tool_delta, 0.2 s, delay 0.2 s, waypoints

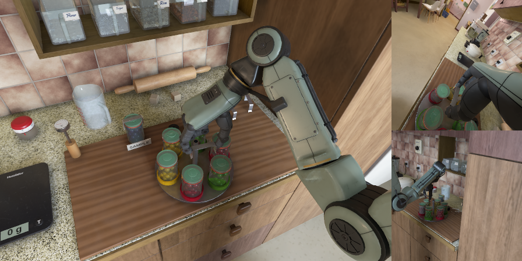R 36 470 396, 1 100 1, -96 1 -28, 38, tips 20 17 148, 20 93 150, 8 54 76, -13 51 67. Base. Camera 654, 3 73 69, 100 -4 0

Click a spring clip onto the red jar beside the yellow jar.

R522532532499501482484t502527495i503474495m500500500r500500500 B501500500
